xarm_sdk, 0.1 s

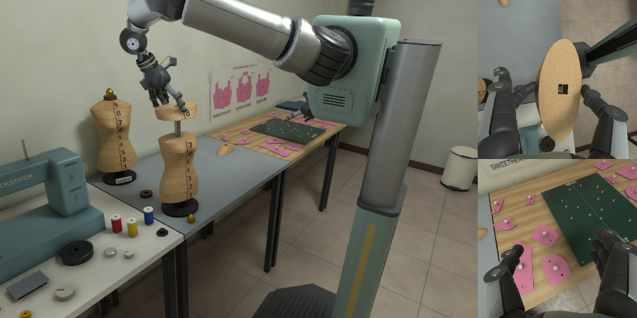R 438 -655 171, 69 -32 -65, -43 -90 0, 113, tips 0 -66 145, 23 64 147, 0 64 146, -23 64 147. L 544 207 390, -24 -43 -87, -96 24 14, 69, tips 0 46 145, 23 -83 143, 0 -40 147, -23 -78 145. Base. Camera -169 980 674, 46 -78 -41, -85 -53 5
right.set_servo_cartesian([437.9, -655.2, 170.9, -180.0, -49.4, -25.2])
right.set_gripper_position(760)
right.move_thumb(0.0, -66.3, 144.8)
right.move_index(23.0, 64.4, 146.5)
right.move_middle(0.0, 64.1, 146.4)
right.move_ring(-23.0, 64.0, 146.5)
left.set_servo_cartesian([544.1, 207.3, 389.8, 170.9, -28.2, -100.0])
left.set_gripper_position(464)
left.move_thumb(0.0, 46.3, 145.0)
left.move_index(23.0, -83.4, 143.4)
left.move_middle(0.0, -40.2, 146.7)
left.move_ring(-23.0, -77.7, 145.4)
base.move(0.0, 0.0, 0.0)

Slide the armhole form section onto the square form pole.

right.set_servo_cartesian([438.0, -655.3, 170.9, -180.0, -49.4, -25.2])
right.set_gripper_position(761)
right.move_thumb(0.0, -66.7, 144.8)
right.move_index(23.0, 64.4, 146.6)
right.move_middle(0.0, 64.2, 146.3)
right.move_ring(-23.0, 64.1, 146.4)
left.set_servo_cartesian([544.5, 207.1, 378.2, 171.0, -28.2, -100.0])
left.set_gripper_position(364)
left.move_thumb(0.0, 9.7, 136.3)
left.move_index(23.0, -88.8, 139.7)
left.move_middle(0.0, 10.3, 126.7)
left.move_ring(-23.0, -77.3, 145.6)
base.move(0.1, -0.2, 0.0)
